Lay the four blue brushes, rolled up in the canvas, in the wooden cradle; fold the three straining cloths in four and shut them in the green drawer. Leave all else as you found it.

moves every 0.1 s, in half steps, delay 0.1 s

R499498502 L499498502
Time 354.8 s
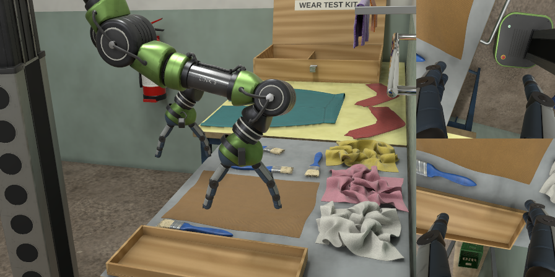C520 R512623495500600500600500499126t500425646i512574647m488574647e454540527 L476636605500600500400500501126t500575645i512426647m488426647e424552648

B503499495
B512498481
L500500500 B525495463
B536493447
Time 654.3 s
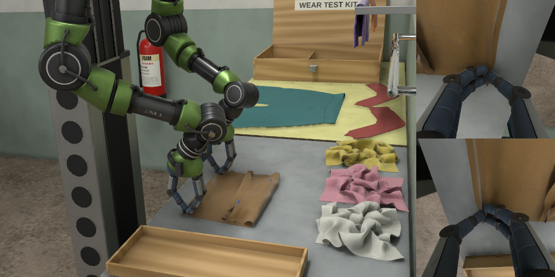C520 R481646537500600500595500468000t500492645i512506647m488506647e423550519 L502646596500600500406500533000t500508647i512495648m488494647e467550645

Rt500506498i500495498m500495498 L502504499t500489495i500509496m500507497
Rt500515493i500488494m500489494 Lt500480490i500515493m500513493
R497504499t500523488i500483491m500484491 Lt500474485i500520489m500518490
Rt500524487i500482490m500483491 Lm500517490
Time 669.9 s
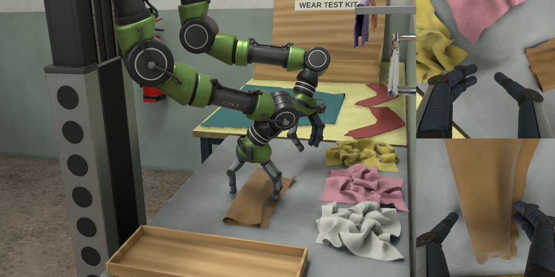C520 R523645552499600501594501465097t500443646i512557647m488557647e465551527 L566631598513599496414509449029t500524646i512478646m488478647e492553626

hold
hold
Rt500504500i500495500m500496500
hold
Rt500504500m500496500
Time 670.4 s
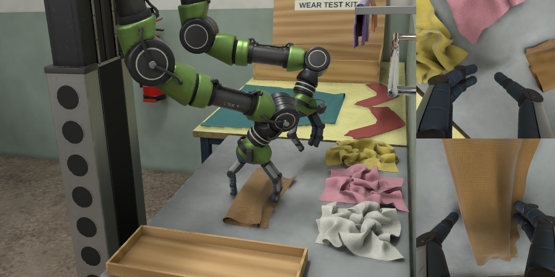C520 R524646552500600501594501465093t500444646i512554647m488555647e465551527 L566631598513599496414509449029t500524646i512478646m488478647e492553626

Rt500504500i500495500m500496500
Rt500504500i500495500m500496500
Rt500504500i500495500m500496500
Rt500504500i500495500m500496500
Rt500504500i500495500m500496500
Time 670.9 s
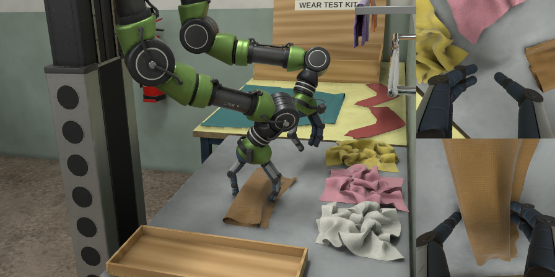C520 R524646552500600501594501465082t500450646i512548647m488550647e465551527 L566631598513599496414509449029t500524646i512478646m488478647e492553626

Rt500504500i500495500m500495500
Rt500504500i500495500m500495500
Rt500504500i500495500m500495500
Rt500505500i500495500m500495500
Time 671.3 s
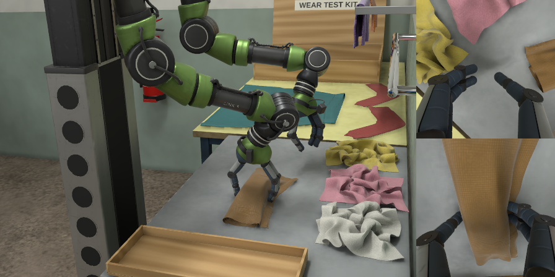C520 R524646552500600501594501465072t500454646i512543647m488545647e465551527 L566631598513599496414509449029t500524646i512478646m488478647e492553626

Rt500505500i500495500m500495500
Rt500505500i500495500m500495500
Rt500505500i500495500m500495500
Rt500505500i500495500m500495500
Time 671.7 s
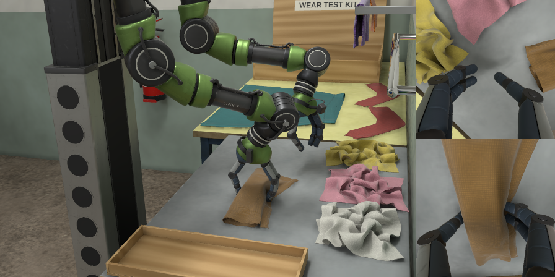C520 R524646552500600501594501465061t500460646i512537647m488539647e465551527 L566631598513599496414509449029t500524646i512478646m488478647e492553626

Rt500505500i500495500m500495500
Rt500505500i500495500m500495500
Rt500505500i500495500m500495500
Rt500506500i500495500m500495500
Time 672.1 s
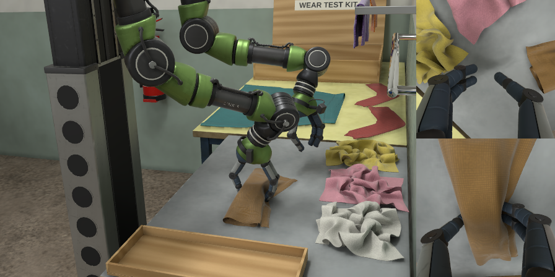C520 R524646552500600501594501465051t500466646i512533647m488534647e465551527 L566631598513599496414509449029t500524646i512478646m488478647e492553626

Rt500506500i500494500m500495500
Rt500506500i500494500m500494500
Rt500506500i500494500m500494500
Rt500502499i500494499m500494499
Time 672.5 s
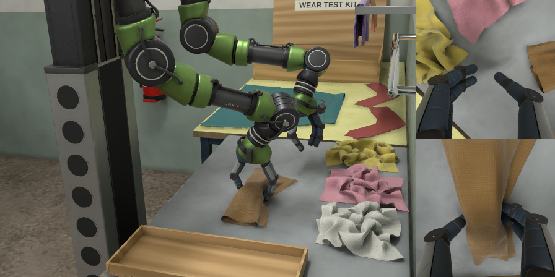C520 R524646552500600501594501465043t500469646i512529647m488530647e465551527 L566631598513599496414509449029t500524646i512478646m488478647e492553626

Ri500493499m500493499
Rt500502499m500493499
Rt500502499i500493499
Rt500501499m500494499
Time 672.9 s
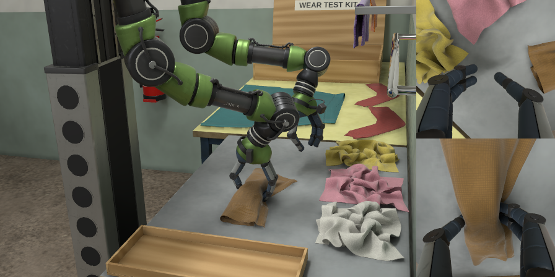C520 R524646552500600501594501465043t500467646i512526647m488528647e465551527 L566631598513599496414509449029t500524646i512478646m488478647e492553626

Ri500494499m500493499
Rt500501499i500494499
Rt500501500i500494500m500494500
Rt500501500i500494500m500494500
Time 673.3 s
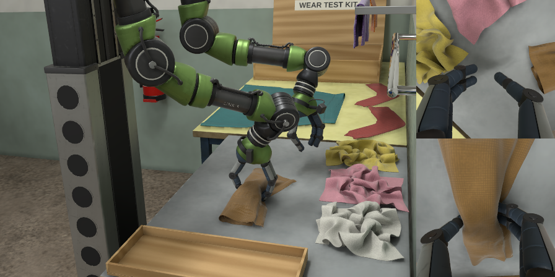C520 R524646552500600501594501465043t500465646i512524647m488525647e465551527 L566631598513599496414509449029t500524646i512478646m488478647e492553626

Rt500501500i500493499m500494499
Rt500501500i500492499m500492499
Rt500501500i500492499
Rt500501499m500493499
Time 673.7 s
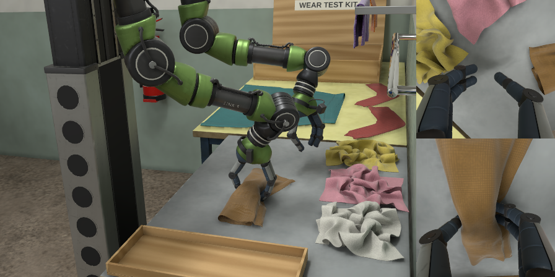C520 R524646552500600501594501465042t500461646i512520648m488522647e465551527 L566631598513599496414509449029t500524646i512478646m488478647e492553626

Rt500500499i500492499m500493499
Ri500492499m500493499
Rt500501500i500492499m500493499
Rt500501500i500492499m500493499
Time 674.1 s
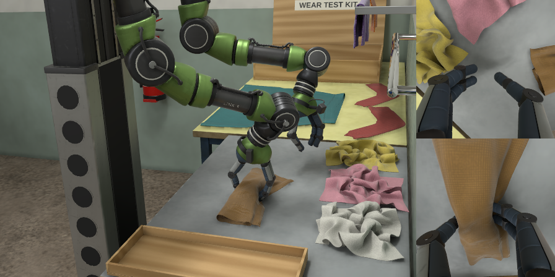C520 R524646552500600501594501465042t500457645i512516648m488517647e465551527 L566631598513599496414509449029t500524646i512478646m488478647e492553626

Rt500501500i500491498m500493499
Rt500501500i500491498m500493499
Rt500501500i500494498m500493499
Rt500501500i500497498m500493499
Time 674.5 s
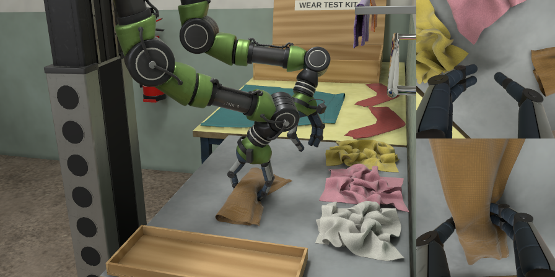C520 R524646552500600501594501465042t500453645i512512648m488513647e465551527 L566631598513599496414509449029t500524646i512478646m488478647e492553626

Rt500501500i500498499m500493499
Rt500501500m500493499
Rt500501500m500492499
Ri500498499m500496498
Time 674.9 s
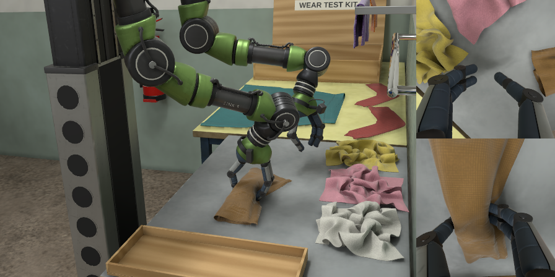C520 R524646552500600501594501465042t500451645i512511647m488510648e465551527 L566631598513599496414509449029t500524646i512478646m488478647e492553626

Rt500507500i500495498m500494497
Rt500512500i500493497m500492496
Rt500514500i500491497m500491496
Rt500513500
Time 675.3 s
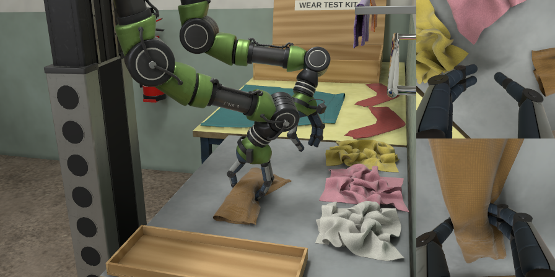C520 R524646552500600501594501465042t500450645i512510647m488508647e465551527 L566631598513599496414509449029t500524646i512478646m488478647e492553626

hold
hold
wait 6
R498496501
R498492501
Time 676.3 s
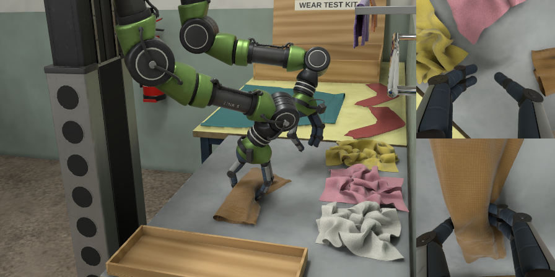C520 R524646552499600501594501465041t500451645i512510647m488508647e465551527 L566631598513599496414509449029t500524646i512478646m488478647e492553626

R497488499
R497484499
R497480499t500507500i500495498m500494498
R498476501t500506500i500495498m500494498
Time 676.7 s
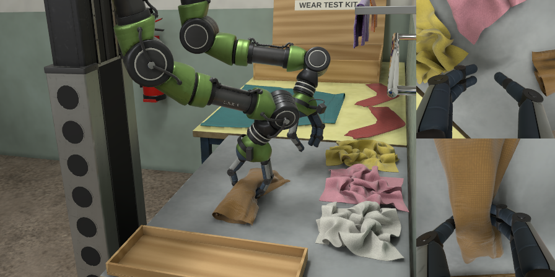C520 R524644552499600501594501465036t500454645i512507647m488507646e464551527 L566631598513599496414509449029t500524646i512478646m488478647e492553626

R498474501t500507500i500495498m500493498
R498474501t500508500i500495499m500493498
R498474501t500508499i500495498m500493498
R497474499t500508499i500494499m500493498
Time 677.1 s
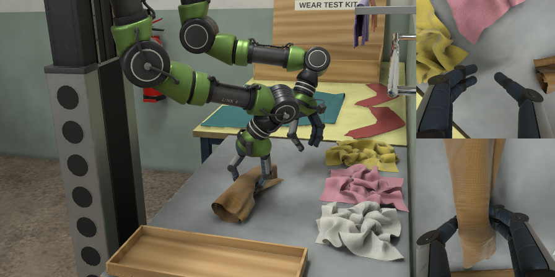C520 R524641552500600501594501465024t500460645i512502645m488501645e463552526 L566631598513599496414509449029t500524646i512478646m488478647e492553626

R497480499t500507499i500493499m500493499
Rt500506499i500494499
Rt500507499i500495499m500495498
Ri500496499
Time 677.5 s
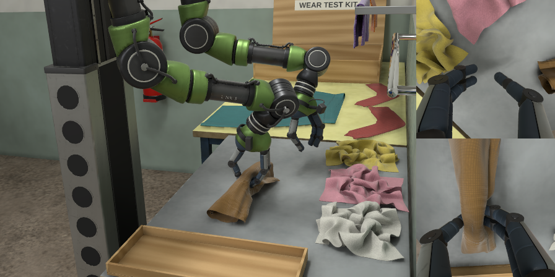C520 R523637552500600501594501465013t500467645i512497644m488497645e461552526 L566631598513599496414509449029t500524646i512478646m488478647e492553626

Rt500506499
hold
hold
hold
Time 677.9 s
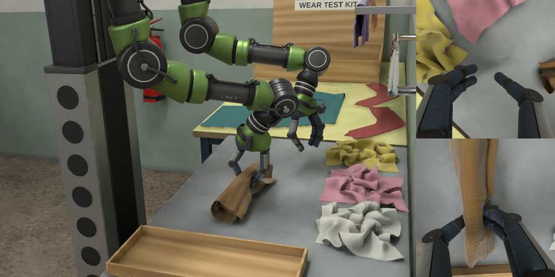C520 R523637552500600501594501465007t500470644i512495644m488495644e461552526 L566631598513599496414509449029t500524646i512478646m488478647e492553626

hold
hold
hold
hold
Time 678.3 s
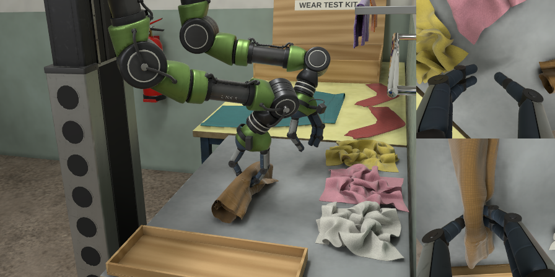C520 R523637552500600501594501465007t500471644i512495644m488495644e461552526 L566631598513599496414509449029t500524646i512478646m488478647e492553626

hold
Rt500504500
hold
hold
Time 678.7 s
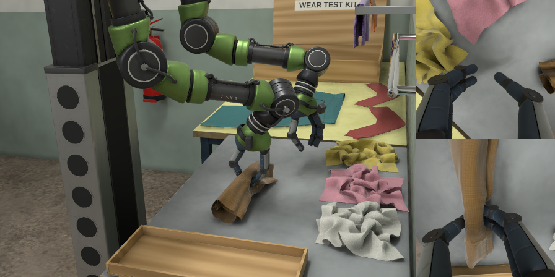C520 R523637552500600501594501465006t500472644i512495644m488495644e461552526 L566631598513599496414509449029t500524646i512478646m488478647e492553626

hold
hold
hold
R497492499499502498500
R497482497499506496500
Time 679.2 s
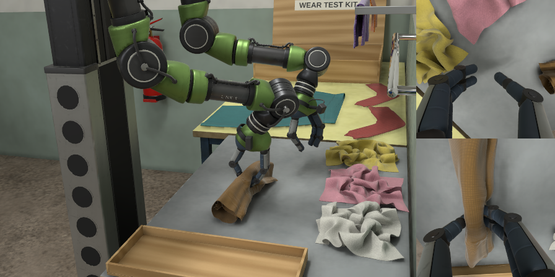C520 R523637552500600501594501465006t500472644i512495645m488495644e461552526 L566631598513599496414509449029t500524646i512478646m488478647e492553626

R495472491498512494500
R494464487497516492500
R489462481497520492500
R488462477498524494500t500503499
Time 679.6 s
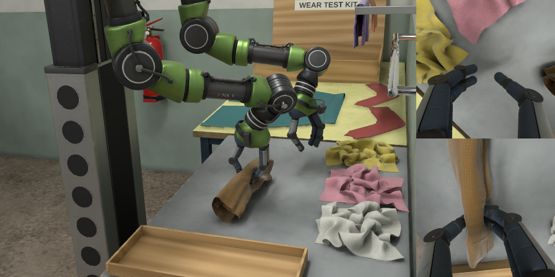C520 R523634551502600500592498460006t500472644i512495645m488495644e458553525 L566631598513599496414509449029t500524646i512478646m488478647e492553626

R485468469499528496500
R486474465499530498500
R483478464501530497500
R482480462502528499500
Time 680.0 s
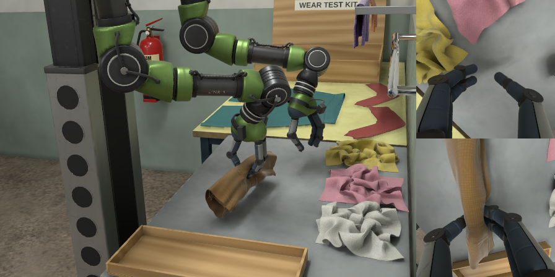C520 R522629546505600498585495448005t500473644i512495645m488495644e451553523 L566631598513599496414509449029t500524646i512478646m488478647e492553626

R483482464502526499500
R484484467502524499500
R489488474500520500500
R491490480500516500500
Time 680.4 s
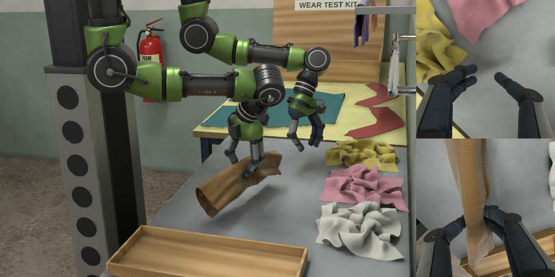C520 R519626541505600499576495436004t500473644i512495644m488495644e445553523 L566631598513599496414509449029t500524646i512478646m488478647e492553626

hold
hold
hold
hold
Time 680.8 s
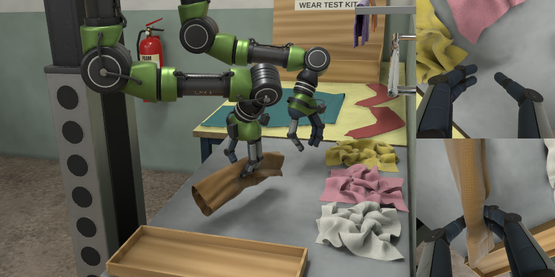C520 R518625538505600498572496431004t500473644i512495644m488495644e443553523 L566631598513599496414509449029t500524646i512478646m488478647e492553626

hold
hold
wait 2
R494498489500506500500
R488498477500512500500
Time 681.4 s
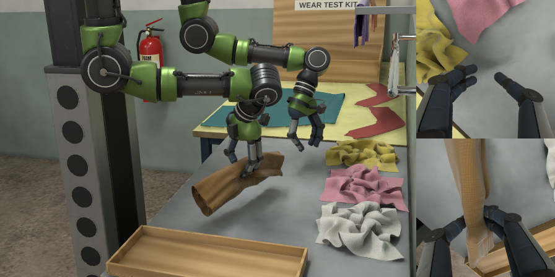C520 R518625538505600498572495430004t500473644i512495644m488495644e443553523 L566631598513599496414509449029t500524646i512478646m488478647e492553626

R479498459501522502500
R475498445501530502500
R471496436503534501500
R470496432501536502500
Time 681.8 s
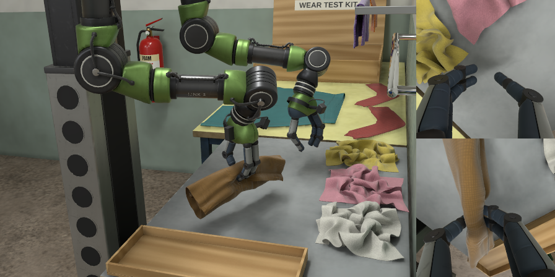C520 R516625532504600498563496423004t500473644i512495644m488495644e440553523 L566631598513599496414509449029t500524646i512478646m488478647e492553626

R470498432501536502500
R470498432501536502500
R470498432501536502500
R470498432501536502500
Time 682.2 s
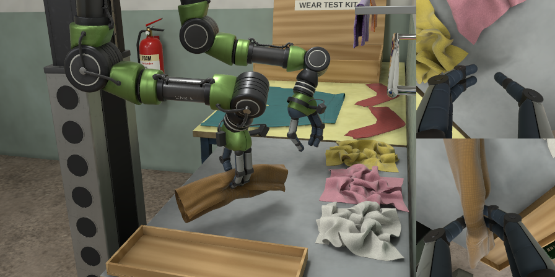C520 R511625521503600499547498412004t500473644i512495644m488495644e436552525 L566631598513599496414509449029t500524646i512478646m488478647e492553626

R470496432501538502500
R470496432501538502500
R470498432501536504500
R470500432501536504500
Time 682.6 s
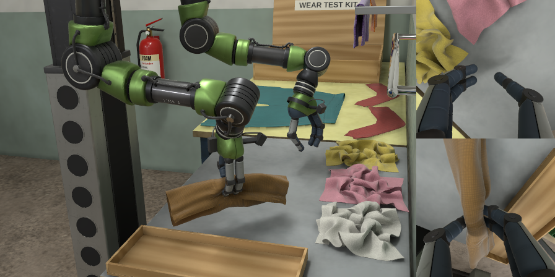C520 R507624510501600500528499404004t500473644i512495644m488495644e434552529 L566631598513599496414509449029t500524646i512478646m488478647e492553626

R470500432501534502500
R470502432500534500500
R469502430498532501500
R469504430498530501500
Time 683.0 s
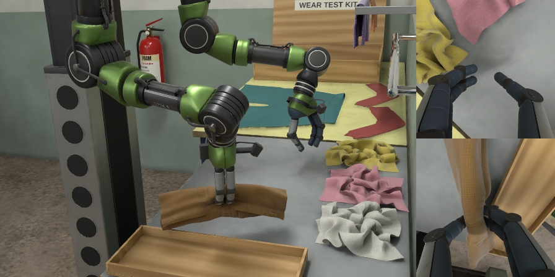C520 R502625499501600501509501400004t500473644i512495644m488495644e436552531 L566631598513599496414509449029t500524646i512478646m488478647e492553626

R471504430498530501500
R470504432500530500500
R470504432500532500500
R470504432500530500500
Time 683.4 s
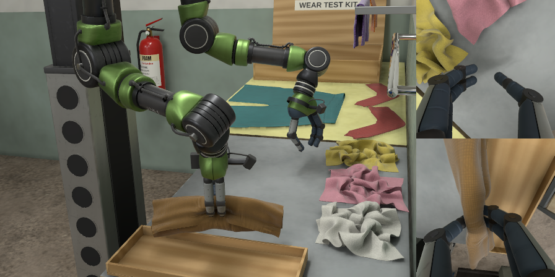C520 R498626488501600500492500400004t500473644i512495644m488495644e439552532 L566631598513599496414509449029t500524646i512478646m488478647e492553626

R473504435498528501500
R475504441498526501500
R480502454498520501500
R484500465500516500500
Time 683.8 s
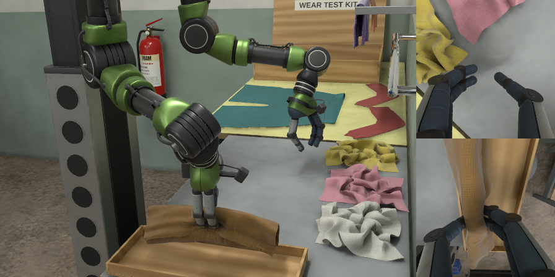C520 R494627478500600500477500403004t500473644i512495644m488495644e442553531 L566631598513599496414509449029t500524646i512478646m488478647e492553626

R491498480
hold
hold
hold
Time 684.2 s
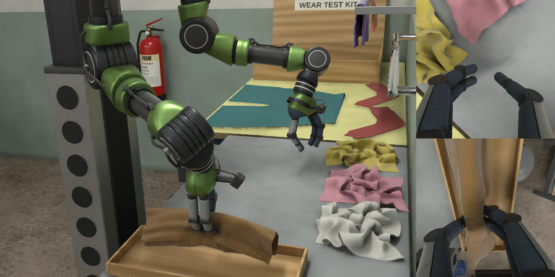C520 R493627474501600500472500404004t500473644i512495644m488495644e444553529 L566631598513599496414509449029t500524646i512478646m488478647e492553626

hold
hold
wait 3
R498506501
R499514503500502500500
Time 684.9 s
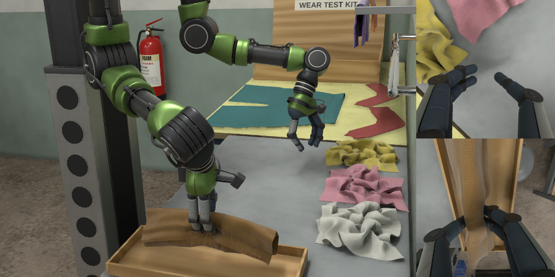C520 R493627474500600500472500404004t500473644i512495644m488495644e444553529 L566631598513599496414509449029t500524646i512478646m488478647e492553626

R499526503
R499532503498502501500
R499534503
R499532503
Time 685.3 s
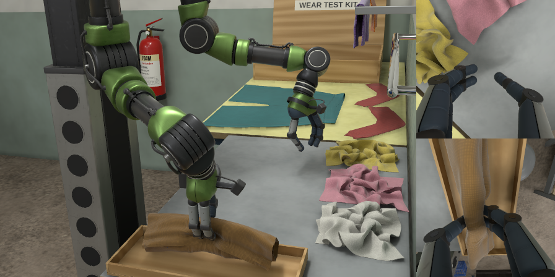C520 R493631474500600500471500404004t500473644i512495644m488495644e444553529 L566631598513599496414509449029t500524646i512478646m488478647e492553626

R499526503
R499518503500502500500
hold
hold
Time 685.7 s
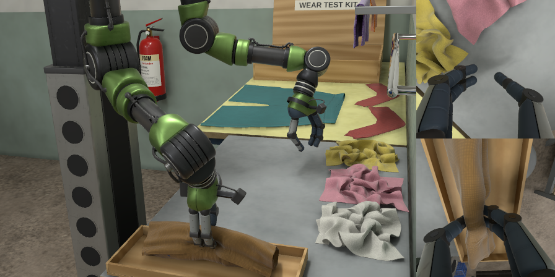C520 R493635474500600500470500405004t500473644i512495644m488495644e445553528 L566631598513599496414509449029t500524646i512478646m488478647e492553626

R498500501
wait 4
R498500501
R497504499
R497508497
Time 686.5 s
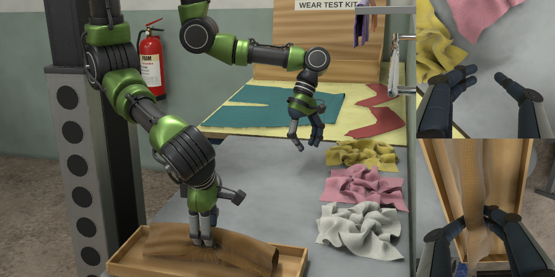C520 R493636474500600500470500405004t500473644i512495644m488495644e445553528 L566631598513599496414509449029t500524646i512478646m488478647e492553626

R496510495
R496510495500498500500
R496512495
R496512495
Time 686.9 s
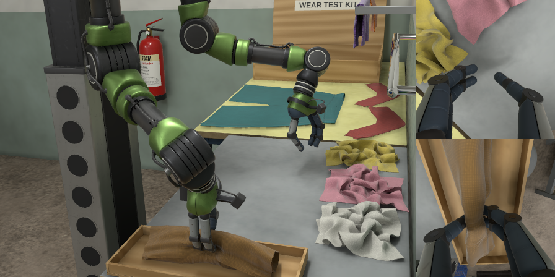C520 R492637474500600500470500405004t500473644i512495644m488494644e445553527 L566631598513599496414509449029t500524646i512478646m488478647e492553626

R496514495
R499496503t500500501i500501500m500501501
Rt500499501i500501501m500502502
Rm500502501
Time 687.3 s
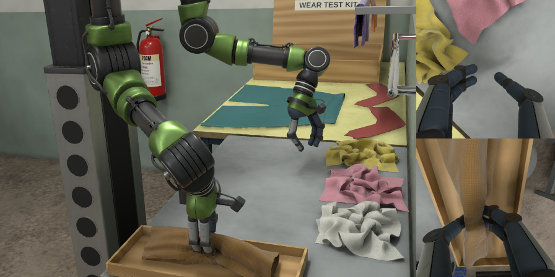C520 R492638473500600500471500404006t500472644i512495644m488494644e446553526 L566631598513599496414509449029t500524646i512478646m488478647e492553626

hold
Rt500502499i500498499m500500499
Rt500503499m500499499
Rt500503499i500497498m500498499
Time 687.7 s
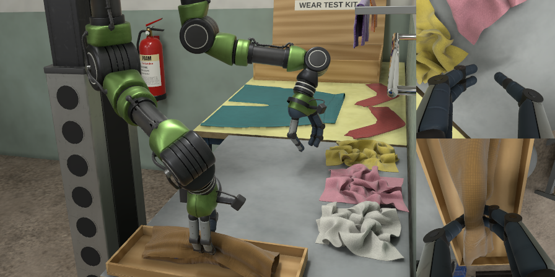C520 R492638473500600500471500404007t500471645i512496645m488495644e445553527 L566631598513599496414509449029t500524646i512478646m488478647e492553626

Rt500503499m500498499
Rt500503499
hold
hold
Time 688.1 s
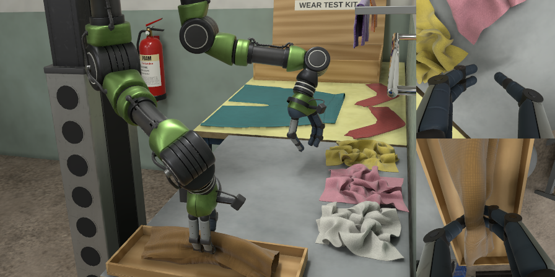C520 R492638474500600500471500404005t500473644i512495644m488494644e445553527 L566631598513599496414509449029t500524646i512478646m488478647e492553626

hold
R497500499
R497502497
R495502493
R494502489
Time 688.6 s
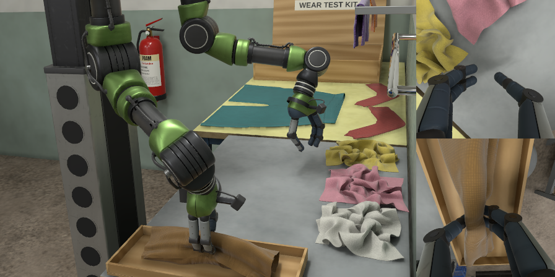C520 R492638473500600500471500404005t500473644i512495644m488494644e445553526 L566631598513599496414509449029t500524646i512478646m488478647e492553626

R494504487t500499501i500499500m500501501
R494504487502500499500t500498501i500501500
R494506487
R494506487t500501500i500499500
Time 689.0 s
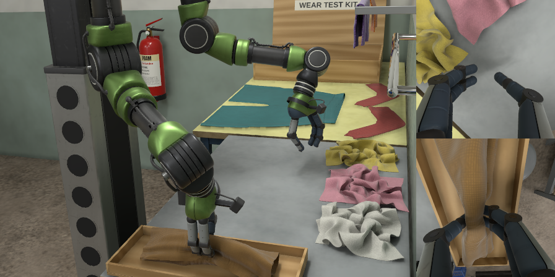C520 R492638471500600500471500404007t500472644i512496645m488495644e446553525 L566631598513599496414509449029t500524646i512478646m488478647e492553626

R494506487i500498499m500499499
R494504489t500503499i500497499
R494506489t500504499i500497498m500498499
R495506491t500504499i500496498
